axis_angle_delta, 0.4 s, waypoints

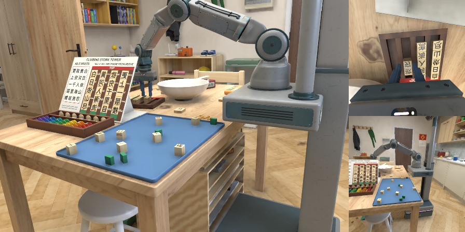R 691 -38 59, 1 -1 -100, 98 22 1, 31. Base. Camera -159 1058 334, 51 -81 -28, -85 -52 -5

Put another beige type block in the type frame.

position: -7.1 0.9 1.6; rotation: -0.25 -0.07 0.96 6.2; gripper: 3.8
base: 0.0 0.0 0.0
